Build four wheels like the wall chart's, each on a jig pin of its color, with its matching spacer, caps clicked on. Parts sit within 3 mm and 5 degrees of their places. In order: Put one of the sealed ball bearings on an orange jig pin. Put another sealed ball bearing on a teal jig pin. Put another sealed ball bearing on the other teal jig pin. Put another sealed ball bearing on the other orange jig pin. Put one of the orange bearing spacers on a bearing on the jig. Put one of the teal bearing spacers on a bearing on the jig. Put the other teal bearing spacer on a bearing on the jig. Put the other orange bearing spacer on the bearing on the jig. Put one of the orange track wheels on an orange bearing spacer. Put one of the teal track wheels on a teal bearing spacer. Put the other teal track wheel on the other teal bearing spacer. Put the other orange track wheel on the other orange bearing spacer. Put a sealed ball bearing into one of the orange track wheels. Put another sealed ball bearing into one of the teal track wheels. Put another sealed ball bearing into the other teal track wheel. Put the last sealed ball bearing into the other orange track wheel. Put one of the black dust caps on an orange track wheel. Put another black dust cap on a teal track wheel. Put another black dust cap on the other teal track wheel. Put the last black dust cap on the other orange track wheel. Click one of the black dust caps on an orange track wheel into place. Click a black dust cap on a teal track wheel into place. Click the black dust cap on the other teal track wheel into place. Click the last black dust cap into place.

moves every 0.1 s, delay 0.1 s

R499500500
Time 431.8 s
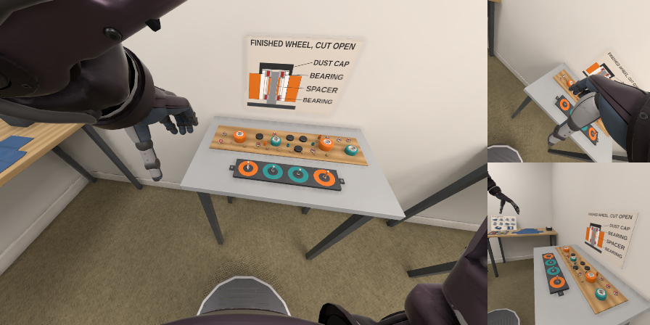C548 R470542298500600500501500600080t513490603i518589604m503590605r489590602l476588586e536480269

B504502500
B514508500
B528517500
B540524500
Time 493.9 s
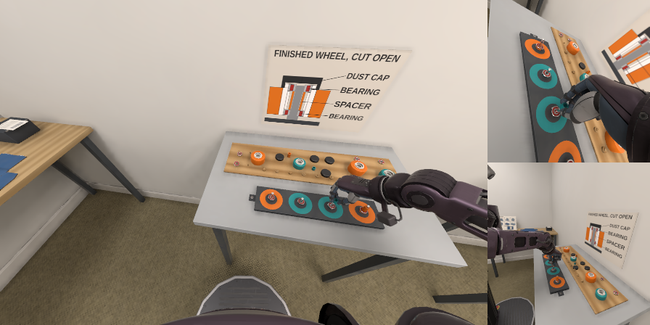C548 R569608311500600500443500582001t512532604i521549606m505542604r491536547l482535543e617549237

hold
hold
R500502500
R501505501
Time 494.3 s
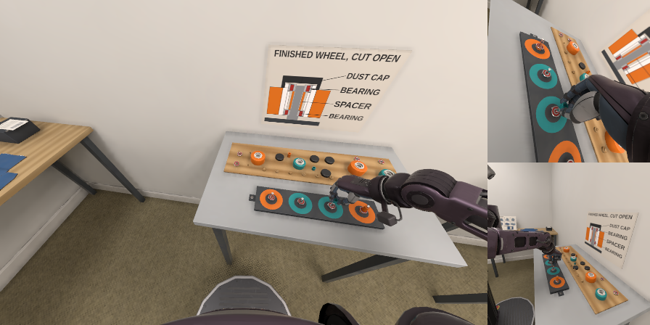C548 R569608311500600500443500582001t513532604i521550606m505542603r491536547l482535543e617549237

R500506501i496486494m500502501
R499506500
R499507500
R499508500
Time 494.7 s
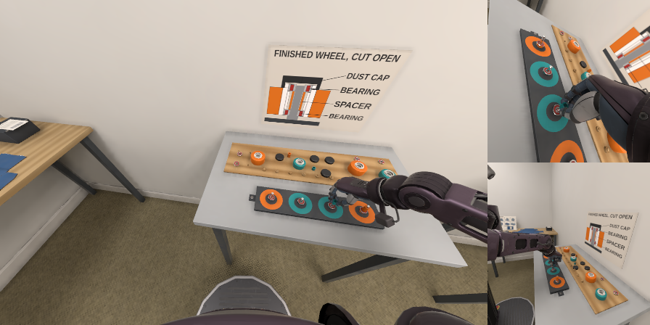C548 R570611311500600500443500582002t513532604i520550606m505543604r491536547l482535543e617549238

R499508500
R499508500
hold
R499502500t502513495
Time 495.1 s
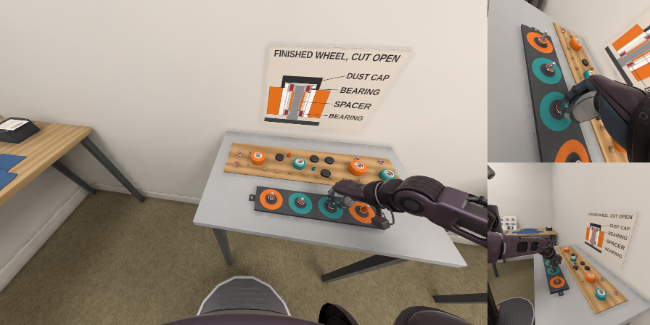C548 R570614311500600500443500582002t513532604i520550606m505543604r491536547l482535543e617550239

hold
hold
hold
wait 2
R499501501t501512495
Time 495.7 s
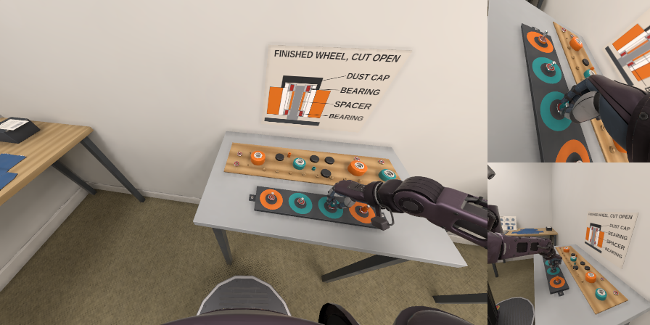C548 R570614311500600500443500582002t513532604i520550606m505543604r491536547l482535543e617550239

hold
hold
hold
Rt501506498i499493498m500501501
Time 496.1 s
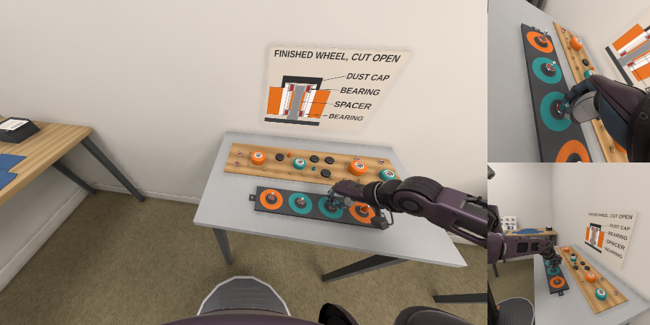C548 R570614312500600500443500582002t512532604i520550606m505543604r491536547l482535543e617550239

Rt500500501i500500501m500501500
Rt500498500i500502500m500502500
Rt500496500i499504499m500505500
Rt500491499i500508498m500513501r500500501l500500501
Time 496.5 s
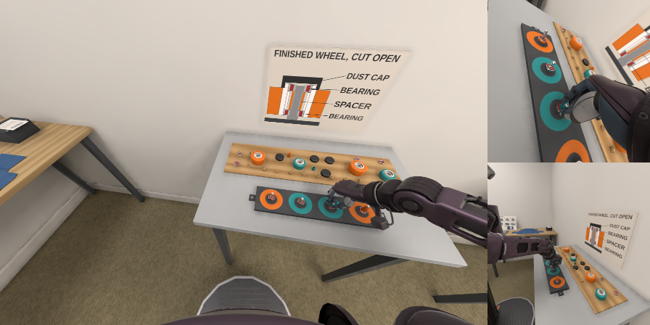C548 R570614312500600500443500582005t512530604i520552607m505543603r491536547l482535543e617550239

Rt500491500i500508498m500514501r500498505l501498502
Rt500495500i500504499m500509501r500499504l500498504
Ri500500501l500499503
R499495500i500498501r500500502
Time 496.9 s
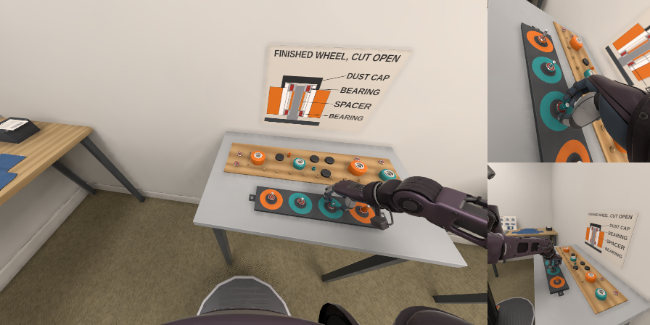C548 R570614312500600500443500582024t512522604i520559605m505557605r492534551l482533546e617550239

R499487500l501500501
R498483510500502500500r500500502l501500501
R497485527500505499500l500500501
R496489543500508500500r500500502l500500501
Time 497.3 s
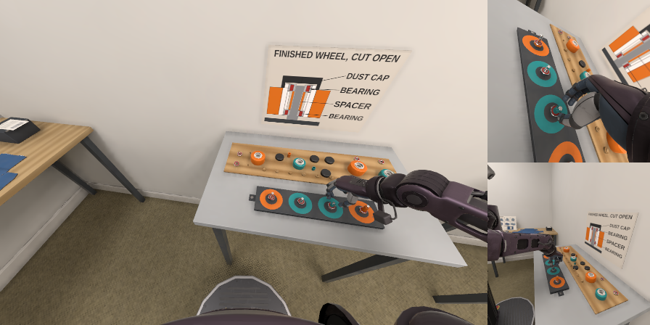C548 R570609314500600500445500583023t512522604i520557606m505557605r492534553l482533547e617550239

R495495551500509500500l500500501
R495499554500508500500r500500502l500500501e491513546
R495500554500508499500l500500501
R495502551501508499500l500500501
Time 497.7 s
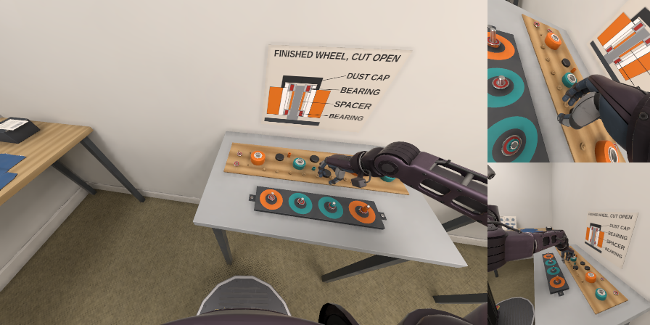C548 R568608335499600499454500589023t512522604i520557606m505557605r492534555l482533549e614556255

R495507546501509499500
R497510534501508500500l501500501
R498511518501505500500r500499500
R499508505501503499500
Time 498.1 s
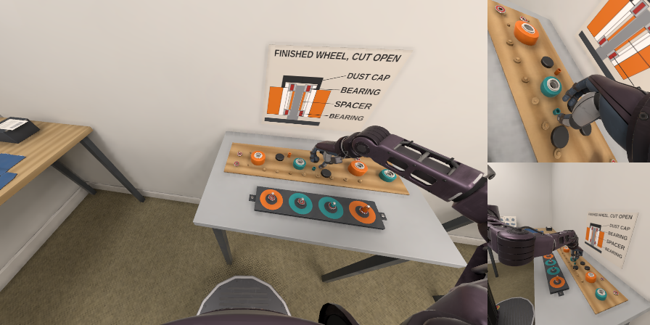C548 R567611351499600499465500594023t512522604i520557606m505557605r492534555l482533550e608560271

hold
hold
hold
hold
hold
